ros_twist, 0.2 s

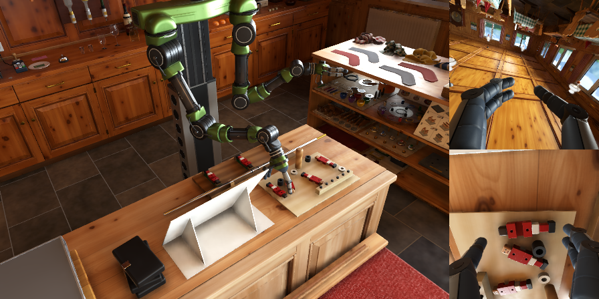R 624 -16 929, 0 0 -100, -100 -7 0, 125, tips 0 -71 146, 12 70 146, -12 71 147. L 456 544 1242, 97 19 13, -16 96 -21, 31, tips 0 25 146, 12 -24 147, -12 -24 147. Base. Camera 1492 -835 1967, -69 44 -58, 57 82 -6

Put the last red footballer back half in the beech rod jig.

right_twist: {linear: {x: -0.014, y: -0.009, z: -0.049}, angular: {x: 0.00, y: 0.00, z: 0.00}}
right_gripper: {position: 0.125}
right_thumb: {thumb_x: 0.000, thumb_y: 0.000, thumb_z: 0.000}
right_index: {index_x: 0.000, index_y: 0.000, index_z: 0.000}
right_middle: {middle_x: 0.000, middle_y: 0.000, middle_z: 0.000}
left_twist: {linear: {x: 0.000, y: 0.000, z: 0.000}, angular: {x: 0.00, y: 0.00, z: 0.00}}
left_gripper: {position: 0.031}
left_thumb: {thumb_x: 0.000, thumb_y: 0.000, thumb_z: 0.000}
left_index: {index_x: 0.000, index_y: 0.000, index_z: 0.000}
left_middle: {middle_x: 0.000, middle_y: 0.000, middle_z: 0.000}
cmd_vel: {linear: {x: 0.000, y: 0.000}, angular: {z: 0.00}}
